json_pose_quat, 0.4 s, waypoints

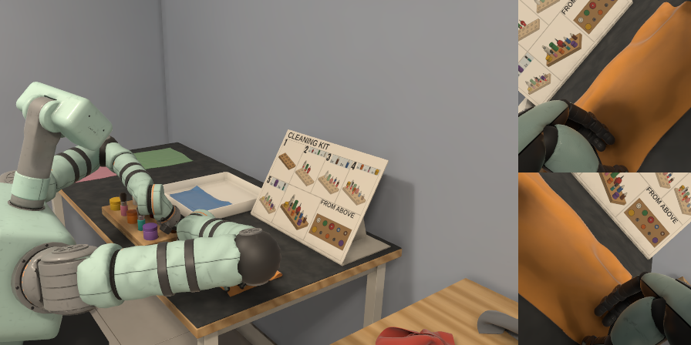R 523 -104 813, 0 0 -100, 100 1 0, 23, tips 13 22 104, 18 59 106, 3 57 105. L 512 96 813, 0 0 -100, -100 0 0, 26, tips 13 -20 105, 18 -57 105, 3 -60 105. Base. Camera -42 -1032 1461, 54 78 -32, 82 -57 0
{"right": {"position": [0.523, -0.104, 0.813], "rotation": [0.000, -0.704, -0.710, -0.001], "gripper": 0.023, "thumb": [0.013, 0.022, 0.104], "index": [0.018, 0.059, 0.106], "middle": [0.003, 0.057, 0.105]}, "left": {"position": [0.512, 0.096, 0.813], "rotation": [0.003, -0.709, 0.705, 0.001], "gripper": 0.026, "thumb": [0.013, -0.020, 0.105], "index": [0.018, -0.057, 0.105], "middle": [0.003, -0.060, 0.105]}, "base": [0.000, 0.000, 0.000]}

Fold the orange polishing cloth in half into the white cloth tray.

{"right": {"position": [0.521, -0.104, 0.811], "rotation": [0.003, -0.704, -0.710, 0.002], "gripper": 0.014, "thumb": [0.013, 0.028, 0.104], "index": [0.018, 0.056, 0.105], "middle": [0.003, 0.054, 0.106]}, "left": {"position": [0.511, 0.096, 0.811], "rotation": [0.000, -0.709, 0.705, 0.002], "gripper": 0.007, "thumb": [0.013, -0.026, 0.105], "index": [0.018, -0.050, 0.105], "middle": [0.003, -0.062, 0.105]}}
